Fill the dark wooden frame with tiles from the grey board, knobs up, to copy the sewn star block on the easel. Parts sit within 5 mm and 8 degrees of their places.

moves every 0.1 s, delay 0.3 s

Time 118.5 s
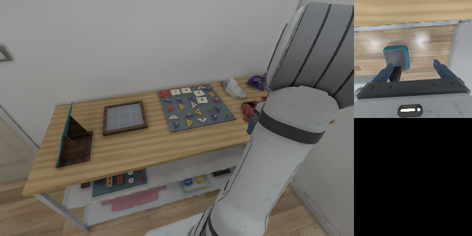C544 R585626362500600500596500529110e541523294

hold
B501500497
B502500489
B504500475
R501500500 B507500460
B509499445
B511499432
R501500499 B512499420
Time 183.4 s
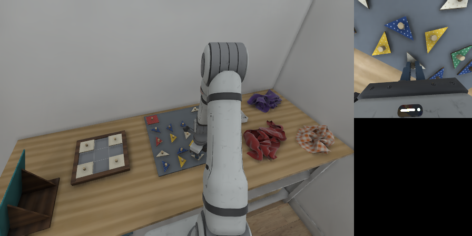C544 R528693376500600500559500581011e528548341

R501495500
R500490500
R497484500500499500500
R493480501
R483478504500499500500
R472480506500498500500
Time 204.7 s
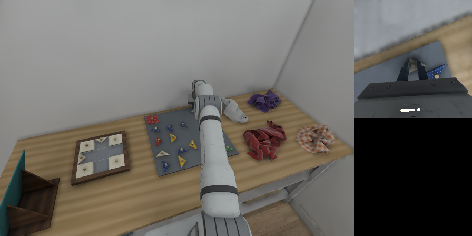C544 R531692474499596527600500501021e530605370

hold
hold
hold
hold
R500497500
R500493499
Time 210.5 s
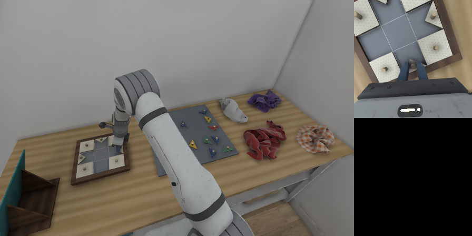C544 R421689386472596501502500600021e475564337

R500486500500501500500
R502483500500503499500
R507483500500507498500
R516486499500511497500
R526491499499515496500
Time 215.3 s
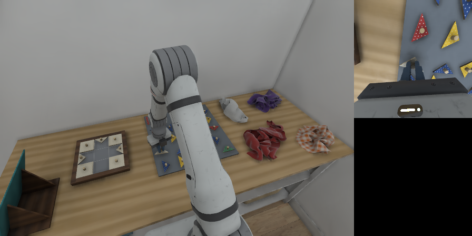C544 R478686380500600500584500554010e498549336

R452496484500498500500
R452499483
R452500483500498500500
R452500484
R452500484500498501500
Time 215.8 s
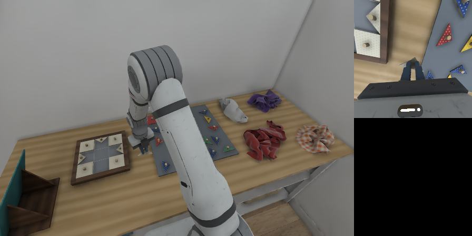C544 R456680373500600500582500557010e489546328

R452500484
R453502484500498501500
R453504484
R454505485500498500500
R457506486
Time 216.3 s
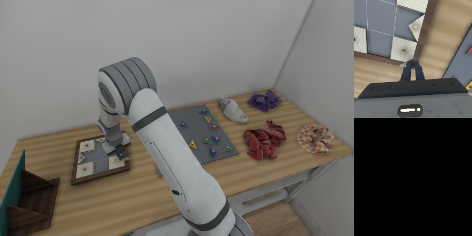C544 R430680364500600500580500560010e475550323

R466508488
R476508491499499501500
R487506496499498501500
R495504499
hold
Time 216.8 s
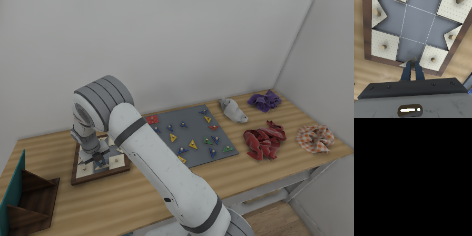C544 R409683357501600500579499562010e462559318

R500500499
hold
hold
R500503500
R500507500501501500500
R500509500
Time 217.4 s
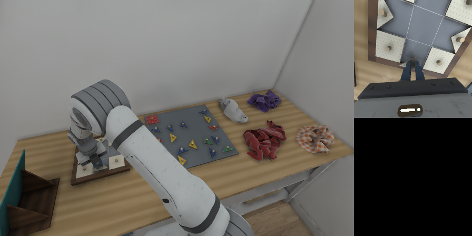C544 R406685356500600500578500563010e460561318

R500508499
R500506499
R500505500
R500504500
R501503499
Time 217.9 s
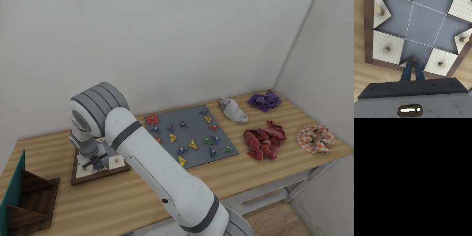C544 R406688356500600500578500562010e459563319

hold
hold
hold
R500500500499500500511
hold
hold
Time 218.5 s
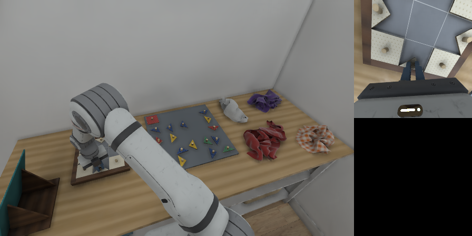C544 R406690355500600500578500562010e458564319

hold
R500498500
R500495500
R500490499
R500486499
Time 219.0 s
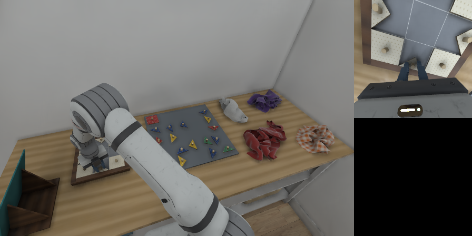C544 R406690356500600500578500562021e458564319

R503483500
R509483502
R520486504
R532491506
R542495508
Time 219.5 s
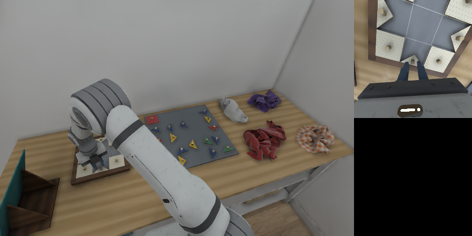C544 R407684355500600500578500562021e460560318

R548497509500501500500
R552499510
R553500510
R553500509
R553499509
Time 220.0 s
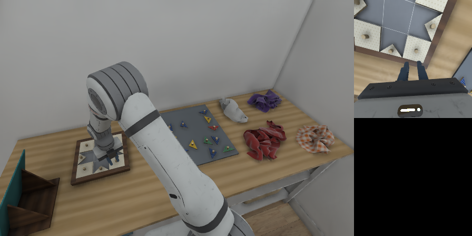C544 R425680359499600500579501562021e471551319

R553499510
R553500510500501499500
R553500509
R553499510
R553500510
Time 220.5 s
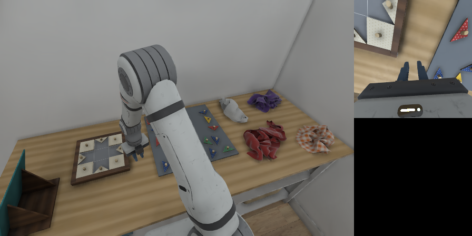C544 R453680364499600500579501561021e486544324

R552500510
R552500510
R553500509
R553500509500501499500
R553499510
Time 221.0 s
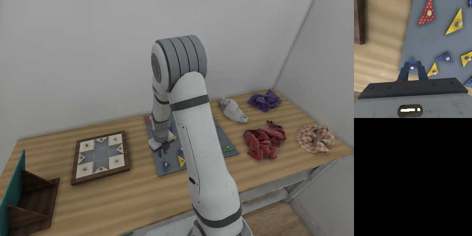C544 R482680370499600500579501561021e501541328

R553499510
R553500510
R552501510
R552503510
R552506509500501499500
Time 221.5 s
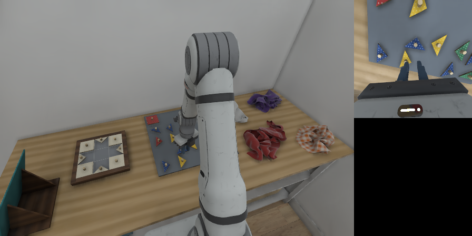C544 R514680376500600500580501560021e518540331

R550509509
R543510508
R532510506
R520509504
R510507502
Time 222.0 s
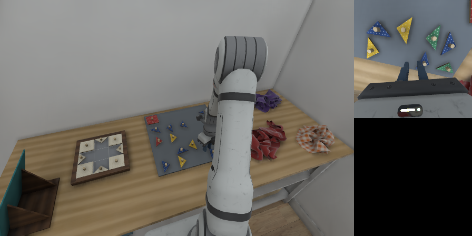C544 R541683381500600499580500560021e534543335

R503504501501501500500
hold
R500500500500500500500
R500500500
hold
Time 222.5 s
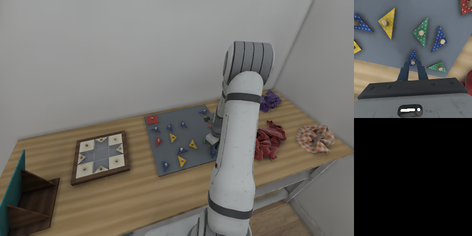C544 R549687382500600500581500559021e540547338

R500502499
R500506499
R500509500
R500510500
R500509500
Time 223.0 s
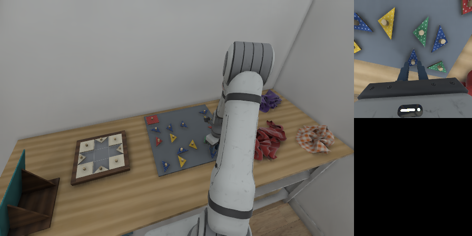C544 R549688382500600500581500559021e540547339

R500507500
R500505500
hold
hold
hold
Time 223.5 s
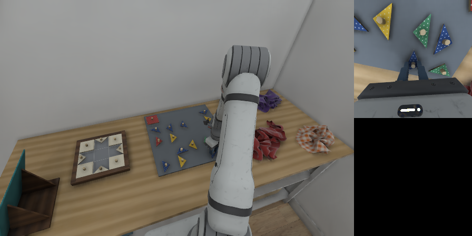C544 R549692382500600500581500559021e541550342

R500500500500500500478
hold
hold
hold
hold
hold
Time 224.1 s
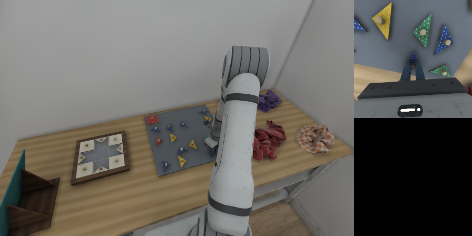C544 R549693382500600500581500559011e541551342

R500497500
R500493500
R499487500
R496482500
R488479501500499500500
R476478502
R463482503500498500500
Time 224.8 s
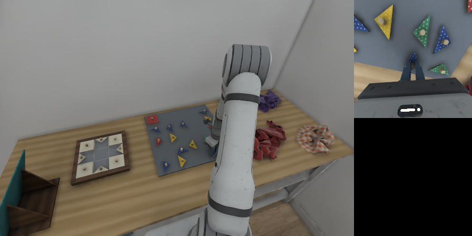C544 R549690382500600500581500559011e541549340

R452488504
R446494504500498500500
R444498504500498501500
R443499505500498501500
R443500505500498501500
